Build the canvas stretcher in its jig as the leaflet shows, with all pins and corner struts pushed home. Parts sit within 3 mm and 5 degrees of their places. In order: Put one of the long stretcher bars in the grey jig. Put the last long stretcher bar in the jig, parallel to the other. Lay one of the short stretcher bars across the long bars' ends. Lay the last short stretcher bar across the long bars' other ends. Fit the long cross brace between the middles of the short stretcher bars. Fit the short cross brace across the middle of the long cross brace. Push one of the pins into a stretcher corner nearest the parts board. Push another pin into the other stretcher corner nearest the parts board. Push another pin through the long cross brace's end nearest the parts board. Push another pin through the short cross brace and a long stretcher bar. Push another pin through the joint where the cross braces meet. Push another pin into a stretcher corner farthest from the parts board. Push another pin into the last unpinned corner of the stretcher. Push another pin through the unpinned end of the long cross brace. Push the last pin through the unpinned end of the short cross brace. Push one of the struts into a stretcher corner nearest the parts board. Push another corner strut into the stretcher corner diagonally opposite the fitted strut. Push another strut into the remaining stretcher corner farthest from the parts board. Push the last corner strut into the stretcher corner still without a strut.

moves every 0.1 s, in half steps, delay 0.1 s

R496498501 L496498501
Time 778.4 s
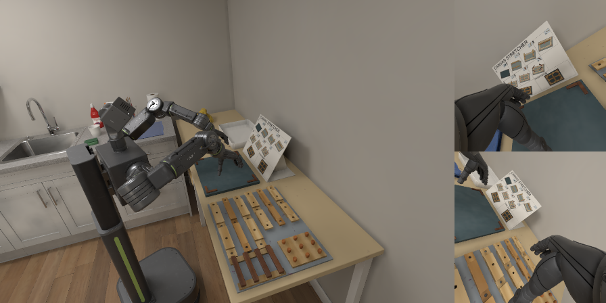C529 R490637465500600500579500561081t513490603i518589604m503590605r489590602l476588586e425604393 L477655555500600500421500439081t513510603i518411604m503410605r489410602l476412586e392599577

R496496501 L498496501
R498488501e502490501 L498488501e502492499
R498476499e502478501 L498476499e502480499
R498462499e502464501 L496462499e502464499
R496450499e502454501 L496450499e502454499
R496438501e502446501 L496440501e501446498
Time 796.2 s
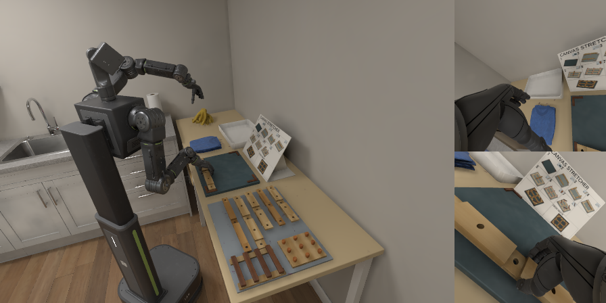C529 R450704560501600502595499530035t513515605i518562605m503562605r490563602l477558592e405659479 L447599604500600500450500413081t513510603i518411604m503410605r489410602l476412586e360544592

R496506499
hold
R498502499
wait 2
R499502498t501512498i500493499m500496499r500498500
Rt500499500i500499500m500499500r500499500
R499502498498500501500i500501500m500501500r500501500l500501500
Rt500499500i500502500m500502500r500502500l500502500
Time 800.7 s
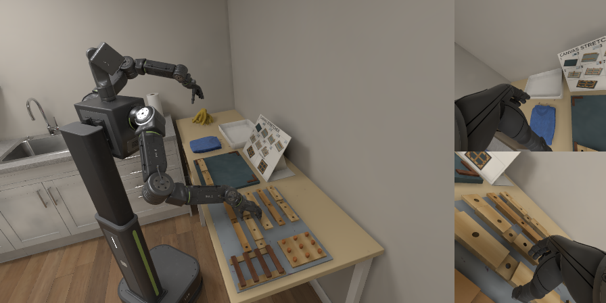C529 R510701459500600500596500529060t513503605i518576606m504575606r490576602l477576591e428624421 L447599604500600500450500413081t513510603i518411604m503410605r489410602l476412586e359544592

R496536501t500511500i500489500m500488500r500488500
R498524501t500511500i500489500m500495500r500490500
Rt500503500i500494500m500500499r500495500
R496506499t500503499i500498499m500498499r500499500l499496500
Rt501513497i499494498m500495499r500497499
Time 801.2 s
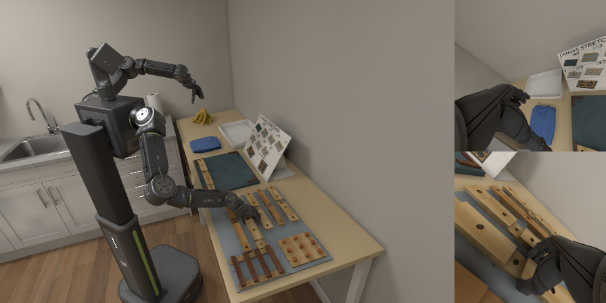C529 R509708460500600500596500528037t513514605i518563606m504564605r490563603l477564592e428627424 L447599604500600500450500413081t513510603i518411604m503410605r489410602l476412586e359544592

Rt502522495i499490498m500493499
Rt502523494i499488497m500493498r500496499
Rt502524494i500487497m500492498l500498500
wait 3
R499492498
R499484496
R501472498
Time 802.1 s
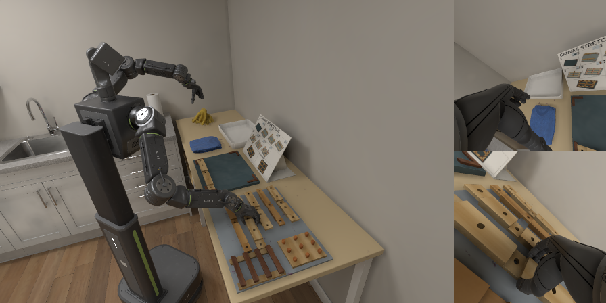C529 R509708459500600500596500529035t513515604i518562605m504563605r489563602l477559592e428628424 L447599604500600500450500413081t513510603i518411604m503410605r489410602l476412586e360544592

R499462502
R496450520
R494444540500498500500
R490444574
R488450603
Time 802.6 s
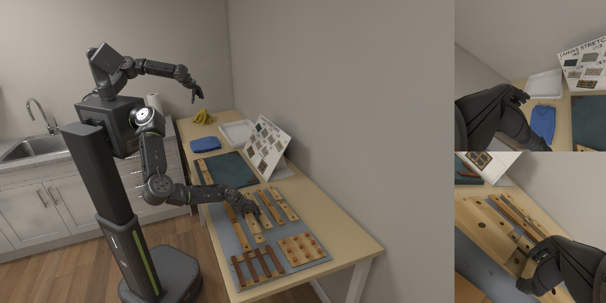C529 R509700463500600500596500529035t514515604i518562605m504562605r489562602l477559592e427625422 L447599604500600500450500413081t513510603i518411604m503410605r489410602l476412586e359544592

R486464623
R485478633500498500500
R484488639
R484494639t500524493m500492498l501500500
R483494641502498501500
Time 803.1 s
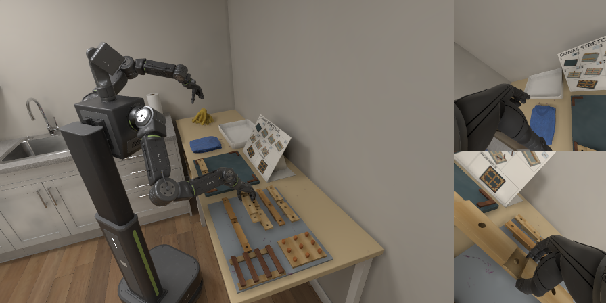C529 R507694488500600499595500530035t514515604i518562605m504562605r489562602l477559592e428635430 L447599604500600500450500413081t513510603i518411604m503410605r489410602l476412586e359544592

R484496639
R483496641502496499500
R483496641e535546592
R483496641
R484496639
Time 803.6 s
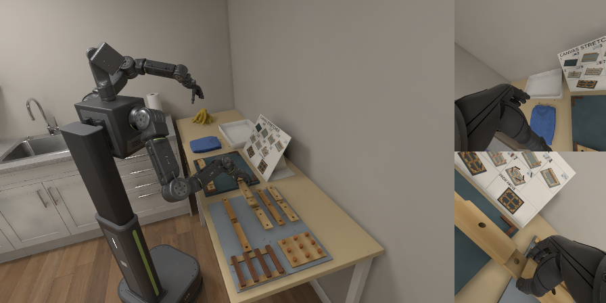C529 R504694516500600500595500531034t514515604i518562605m503562605r489562602l477559592e434646447 L447599604500600500450500413081t513510603i518411604m503410605r489410602l476412586e359544592

R484496639502498501500
R483496641
R483494641
R483496641501496498500
R482500639t499524494i499487498
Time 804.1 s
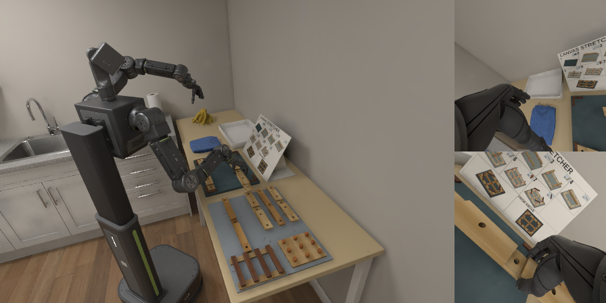C529 R501694545500600500595500532034t514515604i518562605m503562605r489562602l477559592e439653470 L447599604500600500450500413081t513510603i518411604m503410605r489410602l476412586e359544592

R483506633
R485512619
R487516600
R489516572
R491514545502498501500
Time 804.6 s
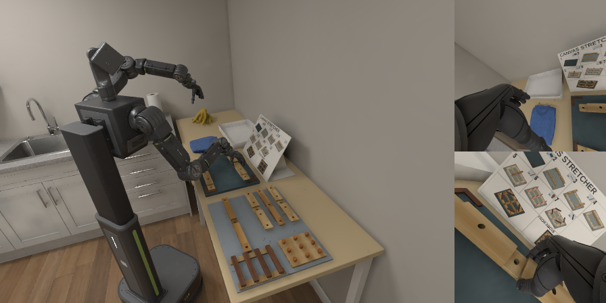C529 R499697570501600499594500533035t513515604i517562606m503562605r489562602l477559592e441654493 L447599604500600500450500413081t513510603i518411604m503410605r489410602l476412586e359544592

R494508521
hold
R498500501l499499500
hold
hold
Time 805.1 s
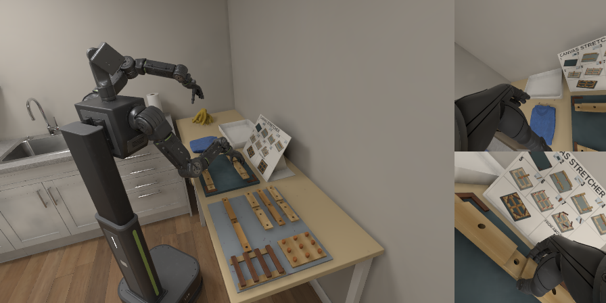C529 R499699574500600500594500534035t513515604i517562606m503562605r489562602l477559592e441653498 L447599604500600500450500413081t513510603i518411604m503410605r489410602l476412586e360544592

hold
R502498501
R508500502501502498500
R519504508499504498500
R528508512
R533508516499504498500
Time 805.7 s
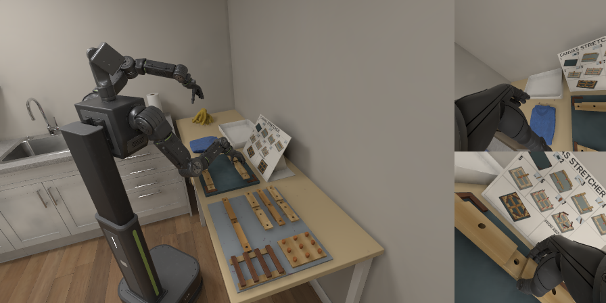C529 R500699574501600500594499533035t513515604i517562606m503562605r489562602l476558592e441653499 L447599604500600500450500413081t513510603i518411604m503410605r489410602l476412586e359544592

R533510514499504498500
R522512509
R511514503
R502512501
R498508499
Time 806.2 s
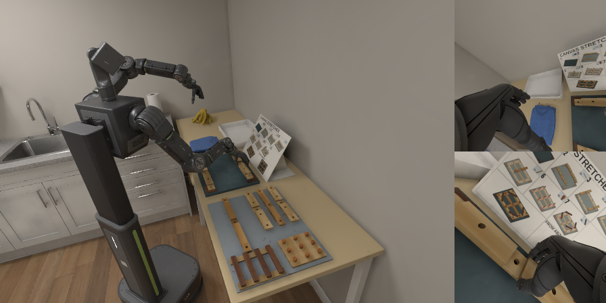C529 R506702577502600499595499531035t513515604i517562606m503562605r489562602l476558592e444650504 L447599604500600500450500413081t513510603i518411604m503410605r489410602l476412586e359544592

R498502501
R497500503
R499500504502500501500
R499500502504500501500
R504500499
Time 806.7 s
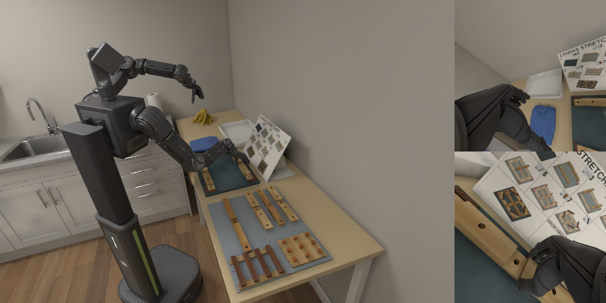C529 R506704577502600499595499531035t513515604i517562606m503562605r489562602l476558592e444650505 L447599604500600500450500413081t513510603i518411604m503410605r489410602l476412586e359544592

R506500500
R506502500502500501500
R502504501
R498504499
hold
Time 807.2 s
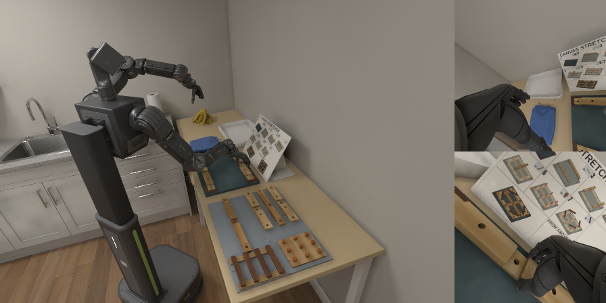C529 R507705578501600501595499531035t513515604i517562606m503562605r489562602l476558592e445650506 L447599604500600500450500413081t513510603i518411604m503410605r489410602l476412586e359544592

hold
R499500498t500518496i500491498m500494498r501498500
Rt500506499i500497499m500498499r500499500
R501500496t500499500i500501500m500501500r500501500l500501500
Rt500499500i500501500m500501500l500502500
Rt500499500i500502500m500502500r500502500l500503500
R499496498t500499500i500503500m500503500r500503500l500503500
R498488499t500495500i500506500m500506500r500506500l499507500
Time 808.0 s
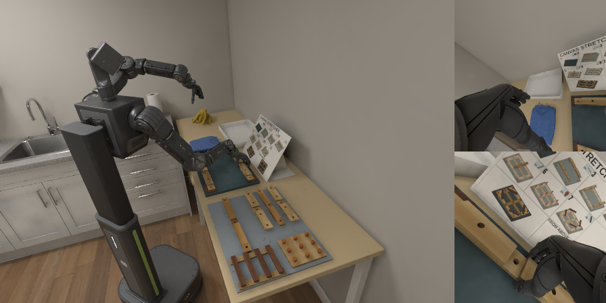C529 R508705578501600501595499531039t513512604i517564605m503563605r489563602l477559592e445649506 L447599604500600500450500413081t513510603i518411604m503410605r489410602l476412586e359544592

R496480499t500490500i500510500m500510500r500510500l500516500
R497470497t500490500i500510500m500509500r500510500l500515499
R500460492t500495500
R510450474
R523446452e521500458
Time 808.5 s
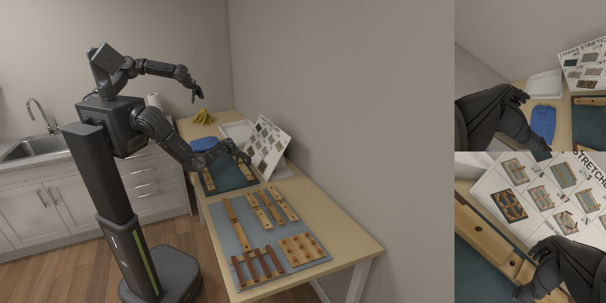C529 R508702577501600501595499531060t513502605i517575606m503574605r489575602l476576591e445650504 L447599604500600500450500413081t513510603i518411604m503410605r489410602l476412586e359544592

R536452421e527500437
R547462397499502502500e530498421
R554476382
R558488375
R560494376
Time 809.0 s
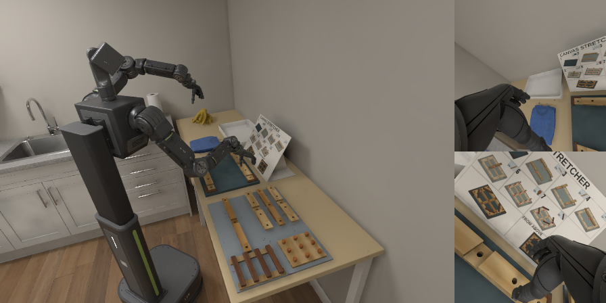C529 R515693562500600501595499530061t513502605i517576606m503576605r489576602l477576591e449650491 L447599604500600500450500413081t513510603i518411604m503410605r489410602l476412586e359544592

R561496374
R559498373
R559498373498502499500
R559496373
R561496374
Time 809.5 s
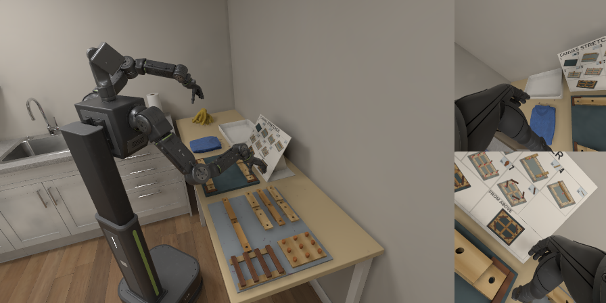C529 R528693537500600501595500530061t513502605i517576606m503576605r489576602l477576591e453647474 L447599604500600500450500413081t513510603i518411604m503410605r489410602l476412586e359544592

R559498372
R559500373
R559506373
R560510376
R558518375
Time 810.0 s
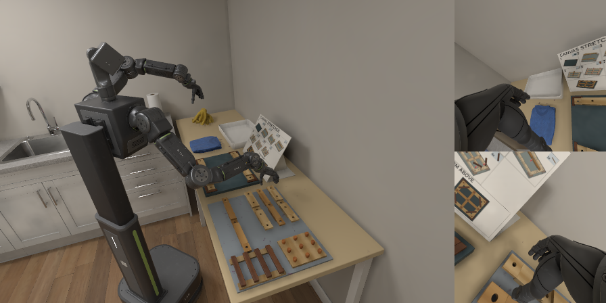C529 R540693511500600501595500530061t513502605i517576606m503576605r489576602l477576591e457641460 L447599604500600500450500413081t513510603i518411604m503410605r489410602l476412586e359544592

R557522379498502499500
R549524391
R541524410
R528520435
R516516459
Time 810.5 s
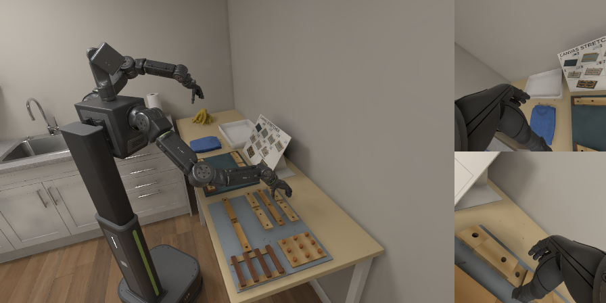C529 R551698488499600500596500529061t513502605i517576606m503576605r489576602l477576591e462635456 L447599604500600500450500413081t513510603i518411604m503410605r489410602l476412586e359544592

R506510479
hold
hold
hold
R496498499
hold
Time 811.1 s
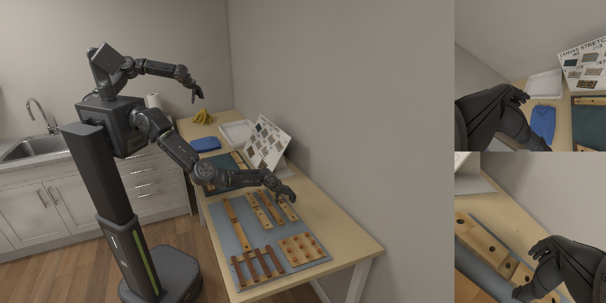C529 R554701483500600500596500529061t513502605i517576606m503576605r489576602l477576591e463633457 L447599604500600500450500413081t513510603i518411604m503410605r489410602l476412586e359544592

R496508499t500505500i500495500m500494500r500495500l500495500
R496526501t500511500i500490500m500489500r500489500l500489500
R495538503501502498500t500512500i500489500m500488500r500488500l500490500
R495538503t500511500i500489500m500489500r500488500
R495528503t500509500i500495500m500495500r500495500l499500499
R496518501500500500500t500498500i500494500m501500500l499497500
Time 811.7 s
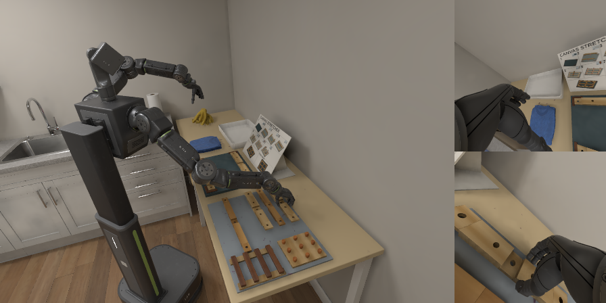C529 R554706483500600500596500528038t513514605i517564606m503564605r489563602l477564592e464635460 L447599604500600500450500413081t513510603i518411604m503410605r489410602l476412586e359544592

Rt501507499i500496499m501498499r500498499l500495500
Rt501517496i500492498m500495498r500497499
Rt502526493i500489497m500493498r500497499
Rt502524494
Rt502525493i500487497m500492498
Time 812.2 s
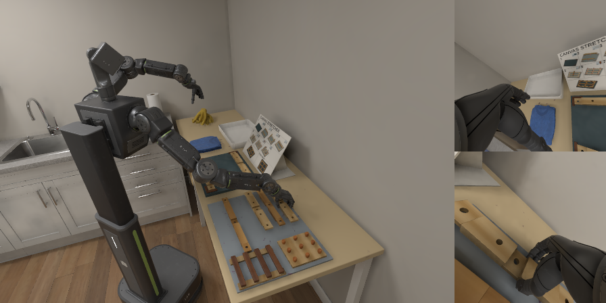C529 R554708483500600500596500529035t513515604i517562605m503562605r489562602l477560592e464635462 L447599604500600500450500413081t513510603i518411604m503410605r489410602l476412586e359544592

hold
hold
R499490498t501524494
R499480498
R499468498500498500500
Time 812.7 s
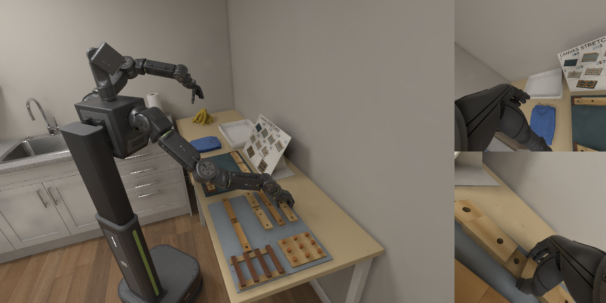C529 R554708483500600500596500528035t514515604i517562605m503562605r489562602l477560592e464635462 L447599604500600500450500413081t513510603i518411604m503410605r489410602l476412586e359544592

R494458500500496500500
R482450511500488500500
R468446524498478499500
R453448538498468499500
R442456547496458499500
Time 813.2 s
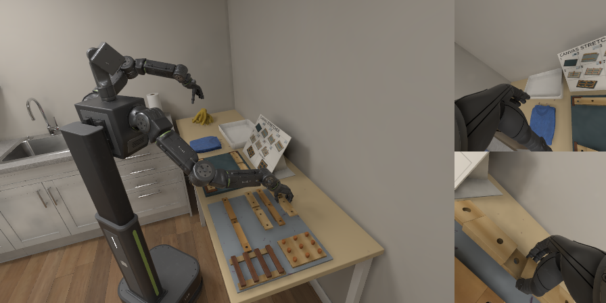C529 R552699485501600499594500535035t514515604i517562605m503562605r489562602l477560592e462634456 L447599604500600500450500413081t513510603i518411604m503410605r489410602l476412586e359544592

R436468554498452499500
R433478557498450501500
R432486559498450501500
R432492559496450501500t499524493r501497500
R433496557496448501500
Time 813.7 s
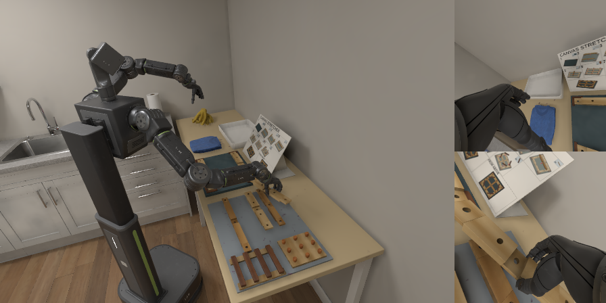C529 R540694496502600497578501563035t514515604i517562605m503562605r489562602l477560592e458632447 L447599604500600500450500413081t513510603i518411604m503410605r489410602l476412586e359544592

R433496557495448503500
R433498557497448503500
R433498557497450503500
R433498557497450503500
R432498559495450503500
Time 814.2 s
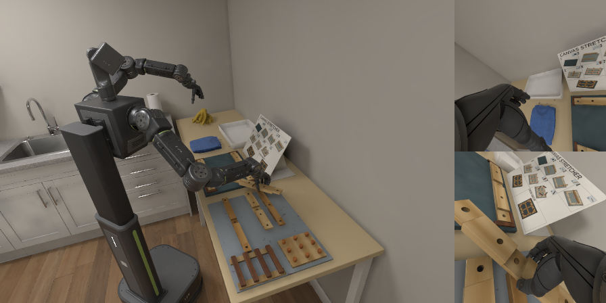C529 R527694508503600494551504586035t513515604i517562605m503562605r490562602l477560592e458631446 L447599604500600500450500413081t513510603i518411604m503410605r489410602l476412586e359544592

R433496557495448503500
R433498557495448503500
R433496557497448503500
R433498557497450503500
R432498559496450505500
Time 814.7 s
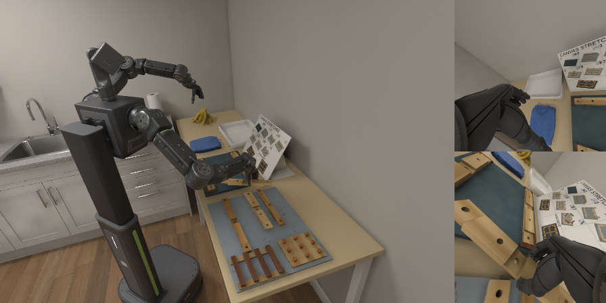C529 R514694519504600491518508598035t513515604i517562605m503562605r490562602l477560592e461630447 L447599604500600500450500413081t513510603i518411604m503410605r489410602l476412586e359544592

R433498557494450505500
R435500558494450505500
R435500556494450505500
R441504551496456505500
R450506543497462503500
